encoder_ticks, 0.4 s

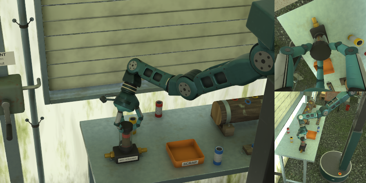R joints -33 45 44 39 -95 82, 475 341 165, 0 0 -100, 67 -74 0, 47, tips 0 -32 151, 28 16 152, -27 15 152. Torso joints 837. Base. Camera -963 666 1254, 82 -21 -53, -23 -97 2
1671,2561,2547,2497,967,2984,47,0,-32,151,28,16,152,-27,15,152,837,0,0,2048

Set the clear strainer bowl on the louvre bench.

1671,2505,2748,2502,957,3200,32,0,9,127,-20,-12,111,21,-11,112,837,0,0,2048
